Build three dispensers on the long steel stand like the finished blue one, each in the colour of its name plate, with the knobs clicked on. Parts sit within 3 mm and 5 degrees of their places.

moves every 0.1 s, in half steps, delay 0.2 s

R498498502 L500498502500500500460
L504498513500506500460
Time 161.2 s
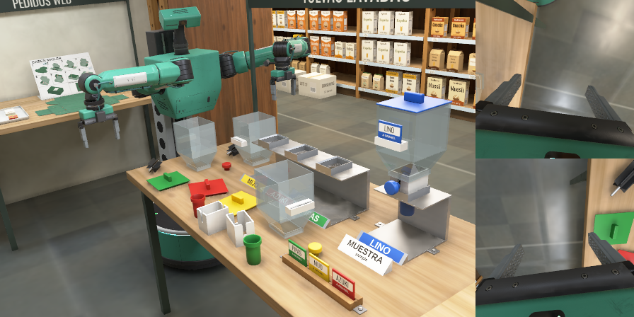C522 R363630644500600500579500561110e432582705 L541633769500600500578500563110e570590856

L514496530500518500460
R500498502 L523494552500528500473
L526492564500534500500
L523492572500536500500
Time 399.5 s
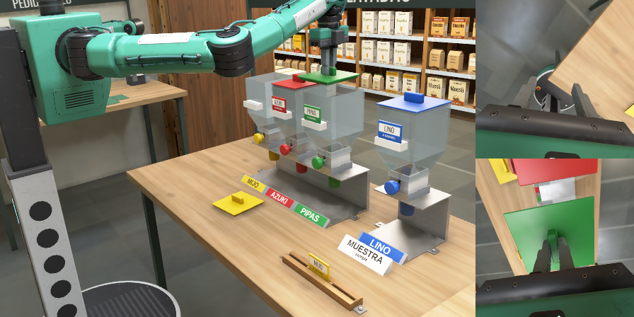C522 R560572580499600501584500555013e491541520 L387594730499600501587501451060e298547753

R498500500
hold
hold
hold
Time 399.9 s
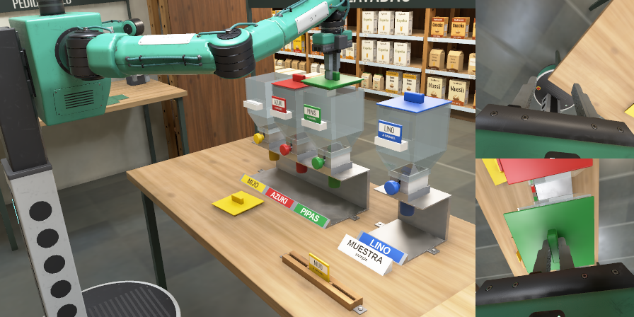C522 R561574580500600501585499553013e491542522 L387594730499600501587501451060e298547753

hold
R496498501
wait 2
R496496499
hold
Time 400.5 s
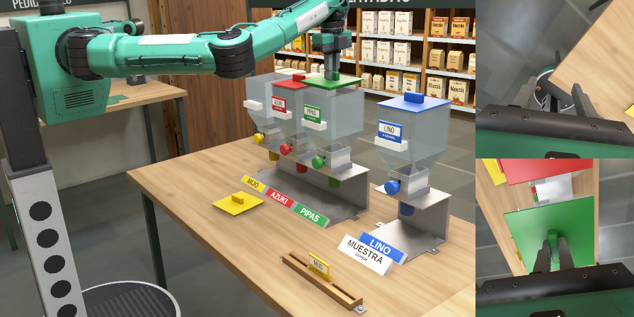C522 R561575580500600501585499553013e491542522 L387594730499600501587501451060e298547753

R498496500
R506500501
R509504505498500500500
R507512505
R502520502
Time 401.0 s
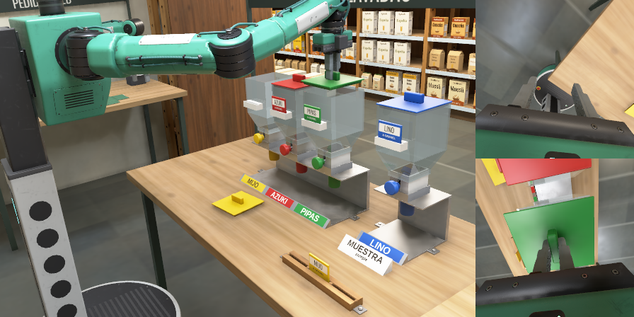C522 R562575581500600501585499553013e491542522 L387594730499600501587501451060e298547753

R498522498500500498500
R497520495
R496516497
R498514500
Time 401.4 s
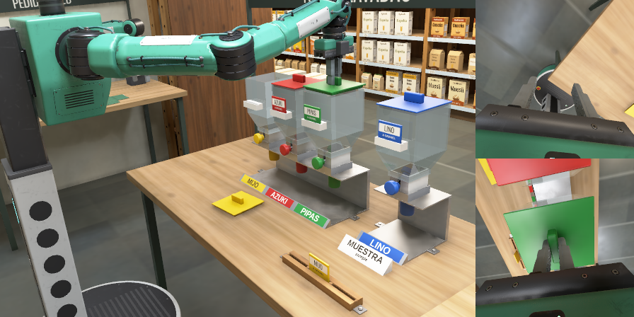C522 R563579581501600500584499553013e492544523 L387594730499600501587501451060e298547753

R498508500
hold
hold
hold
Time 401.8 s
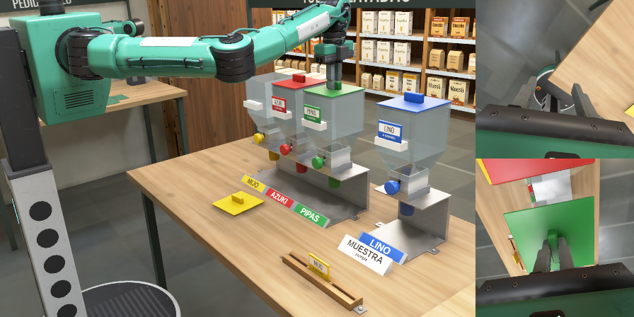C522 R563582581501600500585499553013e492545523 L387594730499600501587501451060e298547753

hold
R498498500500500500517
hold
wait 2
R496494497
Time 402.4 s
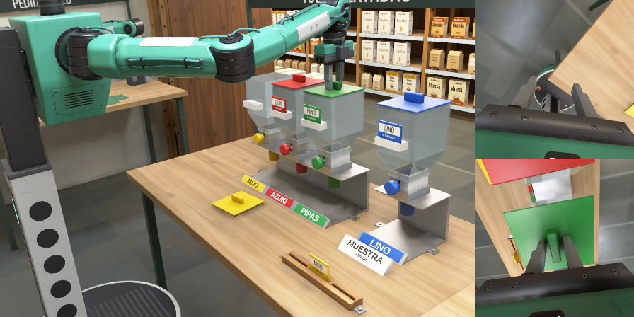C522 R563582581501600500585499553030e492545523 L387594730499600501587501451060e298547753

R496476497
R499452496
R500434486
R500432468e500468498 Le506502501
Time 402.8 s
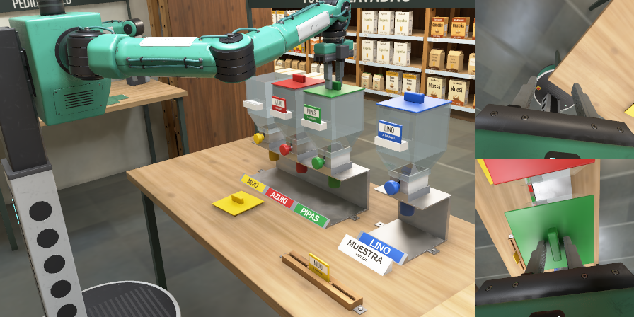C522 R563580581501600500585499553030e492545523 L387594730499600501587501451060e298547753

R504462440e491480477
R506502414500500500497e486498458
R507542402500500500497e479516447
R505560404
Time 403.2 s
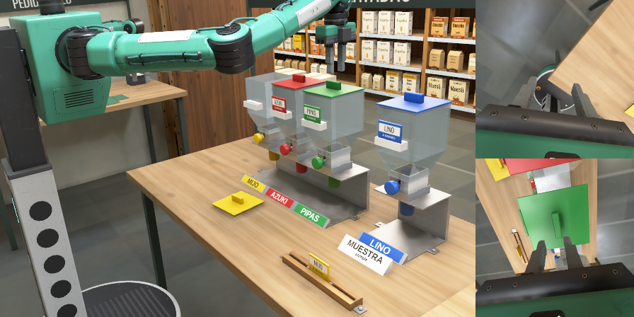C522 R564569575501600500585499553030e491540521 L387594730499600501587501451060e298547753

R500572407
R498574413
R489576416
R481576417
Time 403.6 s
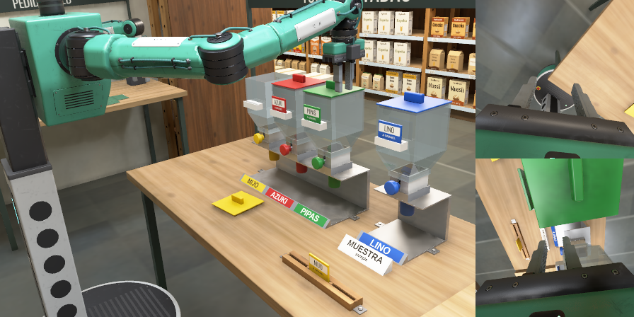C522 R565580555501600500585499553027e486544508 L387594730499600501587501451060e298548753

R468576421
R456576425
R447576432
R444576434502502500500
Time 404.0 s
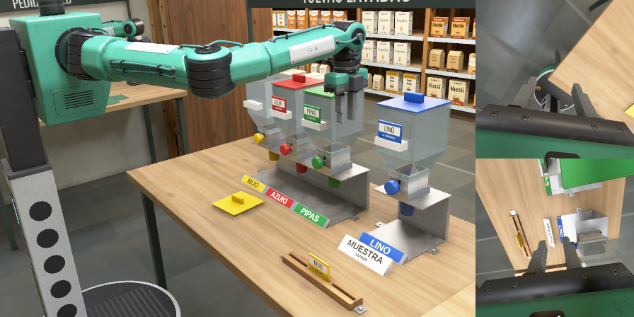C522 R562597538501600500584499554027e478548496 L387594730499600501587501451060e298548753

R448578434
R453580431
R459580430
R463582428
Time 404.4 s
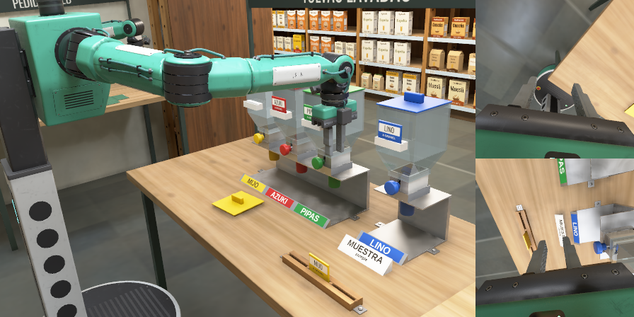C522 R551614524501600500585499553027e467549483 L387594730499600501587501451060e298548753

R465582429
R465584429
R467584429
R469584429
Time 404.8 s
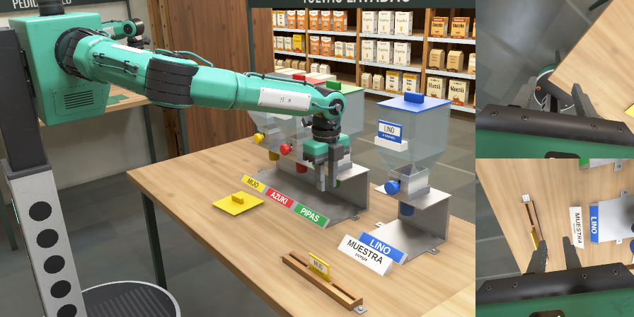C522 R544631509500600501585499553027e461547477 L387594730499600501587501451060e298548753

R473580434
R476576440
R482560455
R488540472
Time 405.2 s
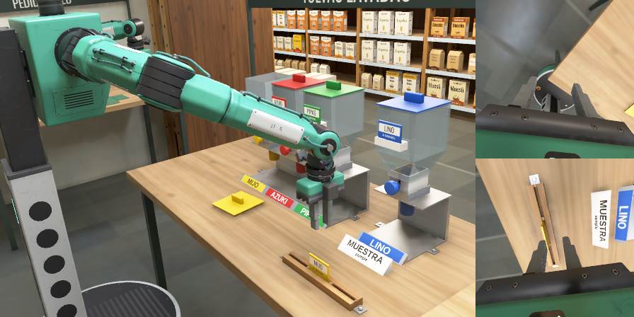C522 R538649495500600501585499553027e459548475 L387594730499600501587501451060e298548753

R494518487
hold
hold
hold
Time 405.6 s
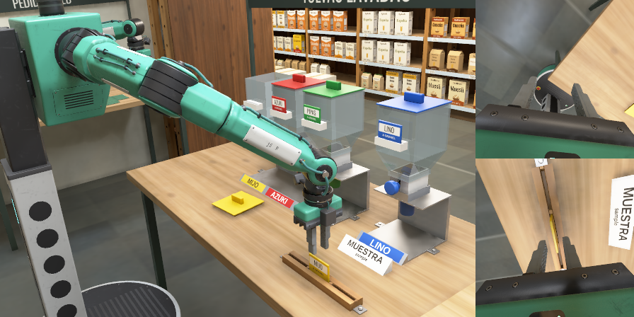C522 R536659488500600501585499553027e459551476 L387594730499600501587501451060e298548753

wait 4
R498510500500500498500
R498524498e513506512
R498534500500500498500e514514514
R502530500
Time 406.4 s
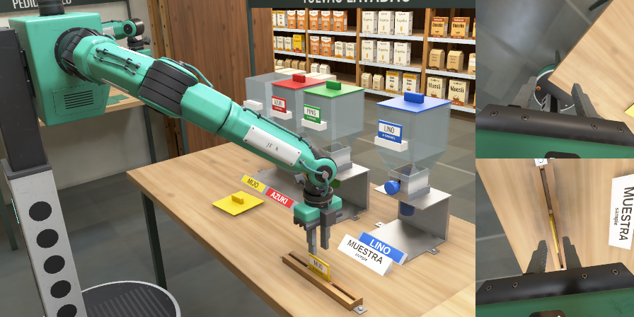C522 R536660488501600501585499553027e459551476 L387594730499600501587501451060e298548753

R498526500
R498516500
hold
R496502499
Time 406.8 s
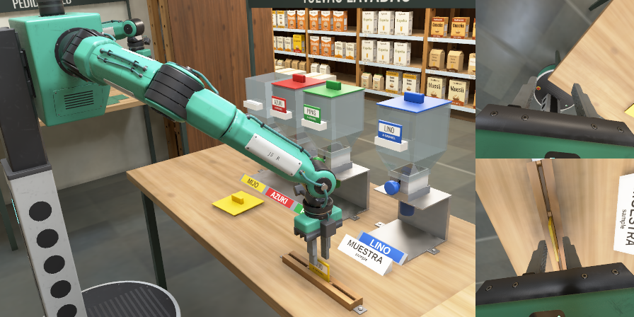C522 R536667488501600501585498553027e462554479 L387594730499600501587501451060e298548753

hold
hold
R498496502500500500473
hold
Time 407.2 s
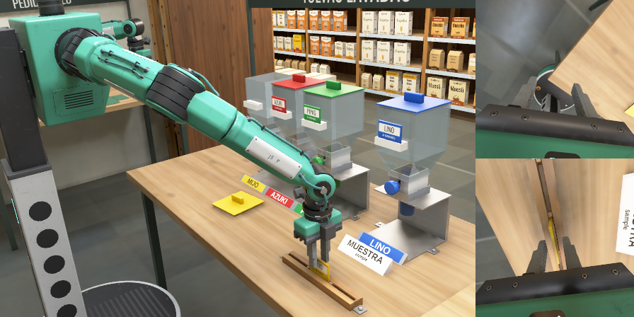C522 R536668487502600501585498553027e462555479 L387594730499600501587501451060e298548753

hold
hold
R500494500
R500480500
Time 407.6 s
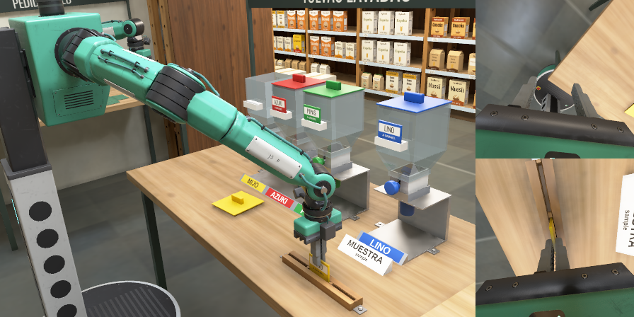C522 R536668487501600501585498553004e462555479 L387594730499600501587501451060e298548753

R497460504
R493442521502500498500
R486434543
R481432566
